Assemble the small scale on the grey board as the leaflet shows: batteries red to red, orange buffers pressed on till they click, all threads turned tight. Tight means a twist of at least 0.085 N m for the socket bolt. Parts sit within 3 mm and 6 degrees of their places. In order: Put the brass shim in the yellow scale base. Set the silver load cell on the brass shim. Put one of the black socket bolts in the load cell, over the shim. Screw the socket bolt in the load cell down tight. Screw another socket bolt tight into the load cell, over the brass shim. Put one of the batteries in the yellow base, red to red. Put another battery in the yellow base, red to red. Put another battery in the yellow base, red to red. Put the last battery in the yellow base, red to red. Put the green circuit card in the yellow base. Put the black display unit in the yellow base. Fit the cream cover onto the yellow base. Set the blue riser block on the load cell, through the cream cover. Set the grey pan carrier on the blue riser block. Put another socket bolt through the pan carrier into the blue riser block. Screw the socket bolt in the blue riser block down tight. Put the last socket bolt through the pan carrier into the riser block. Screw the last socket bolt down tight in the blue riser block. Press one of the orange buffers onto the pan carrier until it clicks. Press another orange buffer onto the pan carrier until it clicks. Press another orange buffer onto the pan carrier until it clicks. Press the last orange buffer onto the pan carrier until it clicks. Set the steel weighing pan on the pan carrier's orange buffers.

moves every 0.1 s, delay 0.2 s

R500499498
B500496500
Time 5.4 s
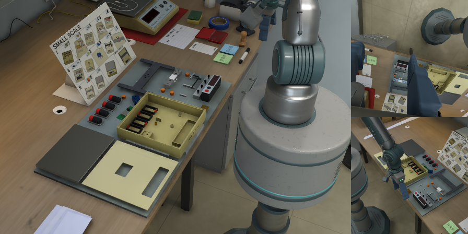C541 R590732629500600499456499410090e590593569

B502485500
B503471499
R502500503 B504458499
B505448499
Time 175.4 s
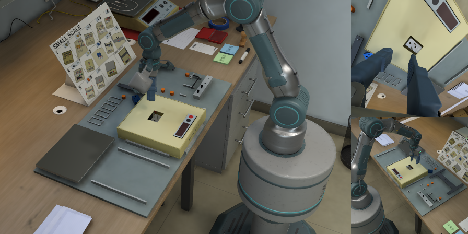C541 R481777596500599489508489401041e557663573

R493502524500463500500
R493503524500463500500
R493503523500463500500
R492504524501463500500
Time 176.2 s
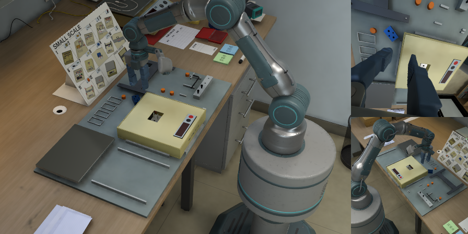C541 R474780617512599495592487464041e544674583

R492513525501463500500
R492520524501464500500
R494530519501471500500
R496537513501480500500
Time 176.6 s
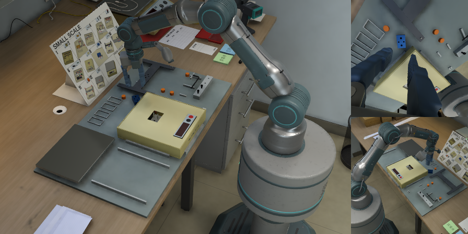C541 R470785626514599501598486511041e540679587

R498534507501490500500
R500526502
R501513499
hold
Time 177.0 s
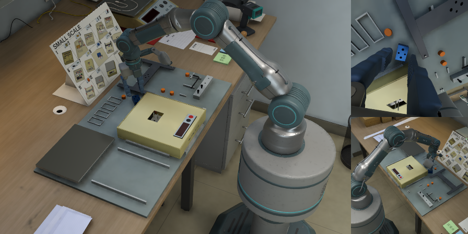C541 R468801631514599504592485536041e534688591

hold
hold
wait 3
R501505500500499501500
R501511500
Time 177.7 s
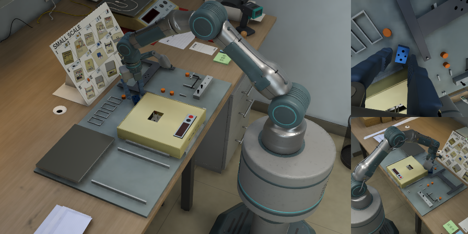C541 R468802631514599505592486535041e533688591

R501513499500499500500
R500511499
R500507499
R500503499
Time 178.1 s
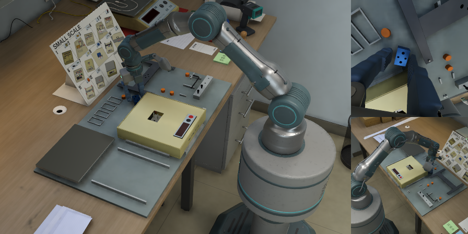C541 R468806631513599505592486537041e532690592

hold
R500499500
R500499500500500500460
hold
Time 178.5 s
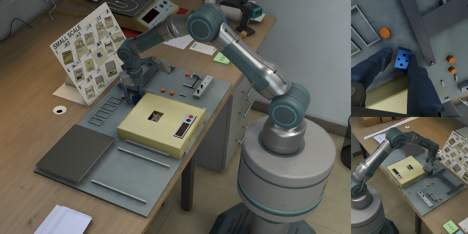C541 R468808631513599505592486537041e531691592

hold
hold
hold
hold
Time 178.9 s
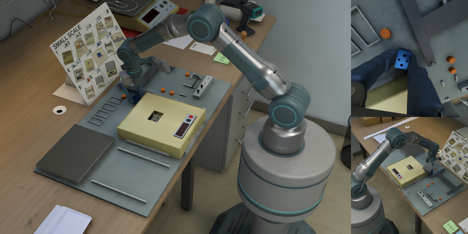C541 R468808631513599505592486537030e531691592

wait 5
R501484500
R501467499
R503452497500502500500
R505448492500504500500
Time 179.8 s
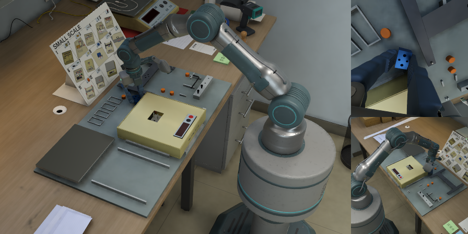C541 R468804631513599505592486537030e533688591

R511453480500511500500
R518464466499518500500
R522479456499524500500
R525490450499527500500
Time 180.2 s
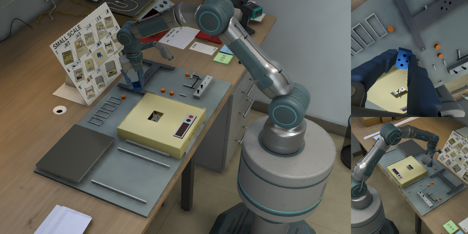C541 R471785625513599504596486526030e542677584

R526497449499528500500
R526499448499528501500
R526500449499527501500
R524503453498525500500
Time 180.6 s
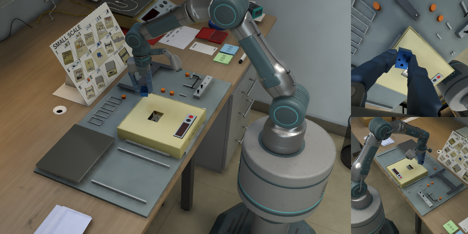C541 R481781604512599499598488487030e552666574

R516511468498517500500
R508519484499509500500
R503515495
hold
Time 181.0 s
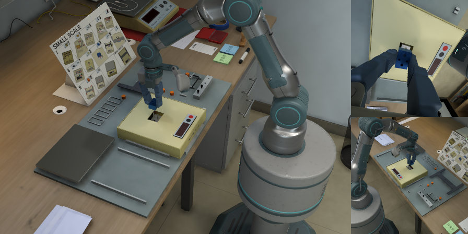C541 R490784588511599495590488458030e556663569

hold
R502498500
hold
hold
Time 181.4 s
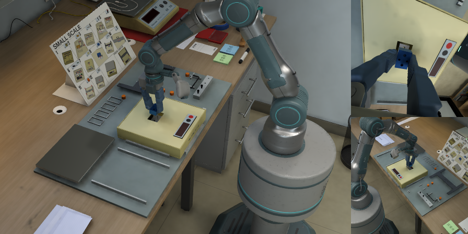C541 R490787587511599495589488457030e555663569

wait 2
R501502500
R501506501500499499500
R501508501
R501507500
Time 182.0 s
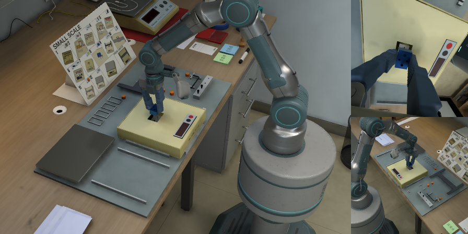C541 R490788587511599495589487457030e554664570

R501508499
R501510500
R501511500
R501510500
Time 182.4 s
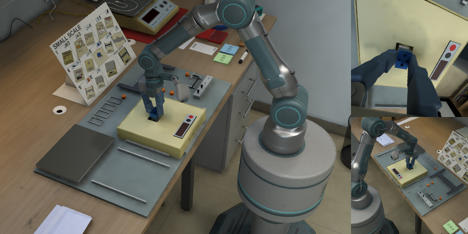C541 R490792587512599495589487457030e552665570

R501506500
hold
hold
R501499500500500500510
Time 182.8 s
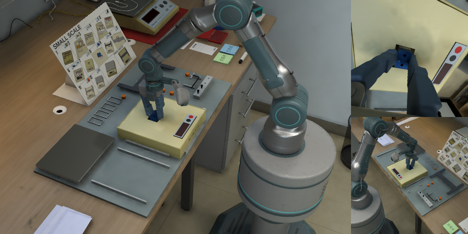C541 R490795587512599495590487457030e550666571

R501499500500500500508
hold
hold
hold
hold
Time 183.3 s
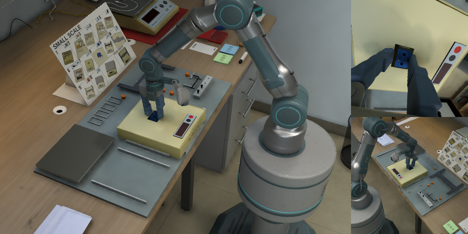C541 R490795588511599495590488457037e551666571

R501488500
R501474502
R500463511
R499463523500500500513
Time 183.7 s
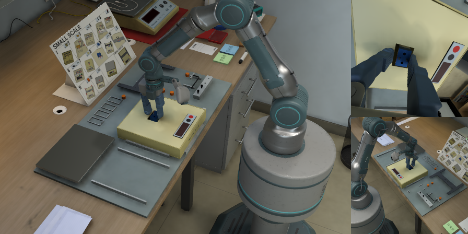C541 R490790588512599495590487457038e553665570

R496477537
R495494547500500500500
R494506551501500501500
R494510551
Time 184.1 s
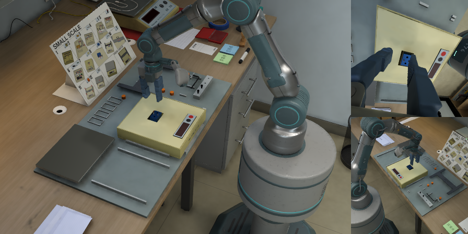C541 R488781602511599494590487457051e555664575

R494510550501499501500
R494511550
R494511550
R494511550502500501500
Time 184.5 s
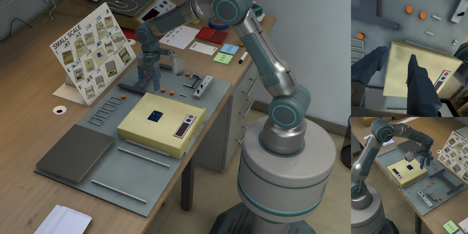C541 R485785624510599494590488458051e550671586

R494511550
R494511550
R493512550501499501500
R494512549
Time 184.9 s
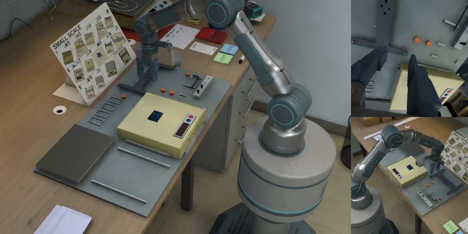C541 R482790642510599495590489458051e546679595

R494513547
R495515542501500501500
R497519526
R499520511502500501500
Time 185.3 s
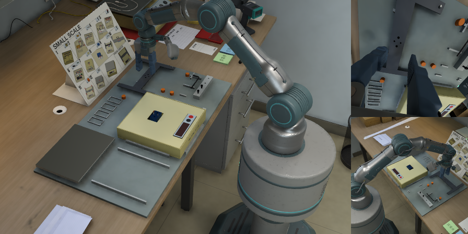C541 R479797665509599495591489459051e541696611

R499512501
hold
hold
hold
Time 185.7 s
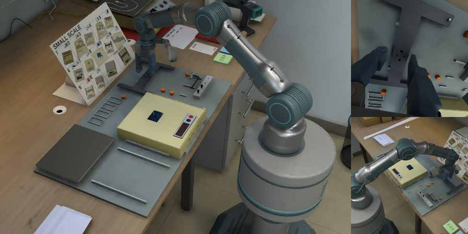C541 R479803668509600496591491459051e539699613

hold
hold
R500498498
R500498497
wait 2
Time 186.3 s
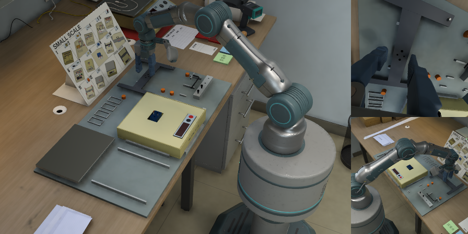C541 R479803668508600496591491459051e539699613

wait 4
R501505499
R500512499
R500514499
R500511499
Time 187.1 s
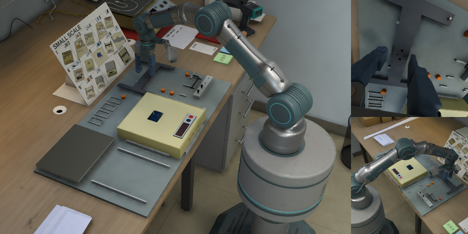C541 R479804668508600496591491459051e539700613

R501507499
R500503499
hold
hold
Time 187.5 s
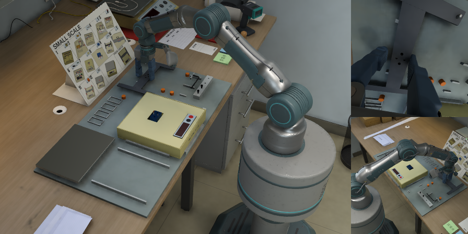C541 R479809668509600496591491459051e538702614

R500498499500500500460
R500499499500500500460
R501499499500500500460
R501499499500500500460
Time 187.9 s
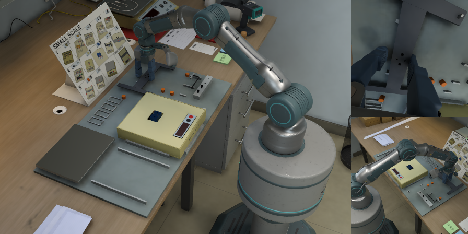C541 R478809668508600496591491459040e538702614

hold
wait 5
R501483498
R501467495
R502455484
